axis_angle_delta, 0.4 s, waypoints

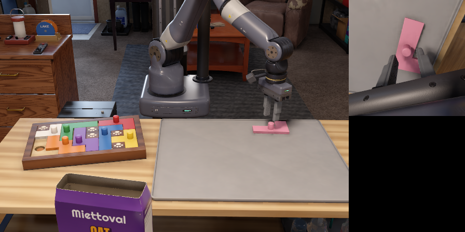R 420 369 928, 0 -1 -100, -87 -50 0, 36. Base. Camera 1693 95 1548, -90 -3 -44, -3 100 -1

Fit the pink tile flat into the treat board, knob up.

position: 0.0 0.3 -3.8; rotation: 0.99 0.12 0.00 0.4
base: 0.0 0.0 0.0
